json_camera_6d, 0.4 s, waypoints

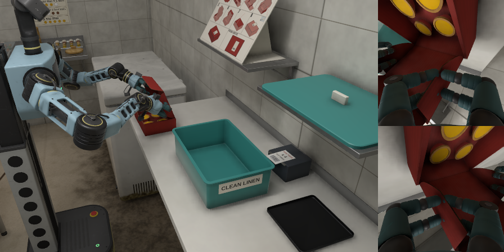R -114 -92 1460, 46 0 89, -67 -65 35, 1, tips 19 -7 108, 19 10 111, -19 10 111, -19 -7 107. L -183 -174 1608, 86 50 -7, 13 -9 99, 1, tips 18 7 108, 19 -10 111, -19 -10 111, -19 7 108. Base. Camera 1602, -1 -87 -48
{"right": {"position": [-0.114, -0.092, 1.460], "rotation": [-0.580, 0.760, 0.295, -0.675, -0.650, 0.350], "gripper": 0.001, "thumb": [0.019, -0.007, 0.108], "index": [0.019, 0.010, 0.111], "middle": [-0.019, 0.010, 0.111], "ring": [-0.019, -0.007, 0.107]}, "left": {"position": [-0.183, -0.174, 1.608], "rotation": [-0.489, 0.861, 0.137, 0.126, -0.086, 0.988], "gripper": 0.001, "thumb": [0.018, 0.007, 0.108], "index": [0.019, -0.010, 0.111], "middle": [-0.019, -0.010, 0.111], "ring": [-0.019, 0.007, 0.108]}, "base": [0.000, 0.000, 0.000]}

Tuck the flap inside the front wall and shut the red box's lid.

{"right": {"position": [-0.117, -0.092, 1.462], "rotation": [-0.548, 0.777, 0.311, -0.699, -0.629, 0.339], "gripper": 0.000, "thumb": [0.019, -0.003, 0.108], "index": [0.019, 0.001, 0.102], "middle": [-0.019, 0.001, 0.102], "ring": [-0.019, -0.006, 0.108]}, "left": {"position": [-0.183, -0.173, 1.607], "rotation": [-0.481, 0.865, 0.146, 0.140, -0.088, 0.986], "gripper": 0.000, "thumb": [0.018, 0.005, 0.108], "index": [0.019, -0.001, 0.103], "middle": [-0.019, 0.000, 0.102], "ring": [-0.019, 0.003, 0.107]}, "base": [0.000, 0.000, 0.000]}
